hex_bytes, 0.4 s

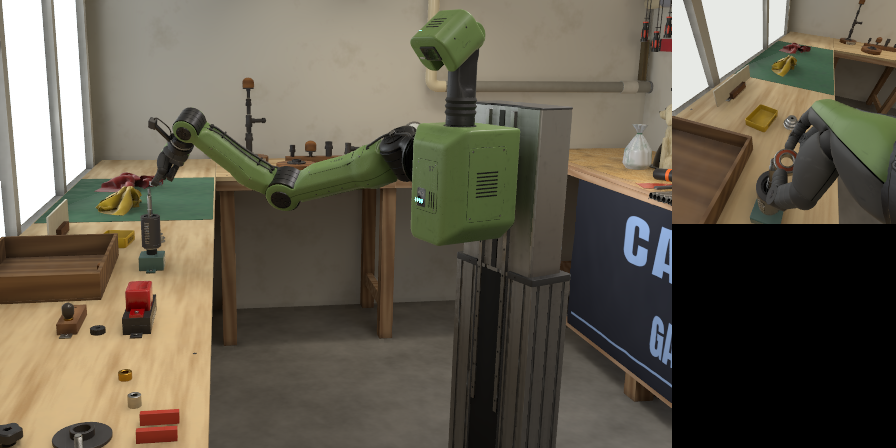R -472 342 1931, -45 89 -7, -14 0 99, 16, tips 18 24 107, 17 66 108, 7 44 67, -10 42 59. Base. Camera 565, 0 22 98, 100 -1 0

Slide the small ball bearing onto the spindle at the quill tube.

7FE7E97FF800800800DD380080080080080080080080080080080080080E800793
